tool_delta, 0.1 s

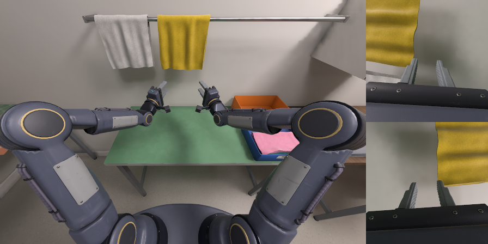R 97 331 596, -37 -17 91, 1 -98 -18, 38. L -97 332 596, 36 -16 92, 1 98 17, 36. Base. Head 0 45. Camera 623, 0 71 71, 100 0 0

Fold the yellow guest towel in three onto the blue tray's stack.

R494506516485498493500 L493494516516498506500 B500500500
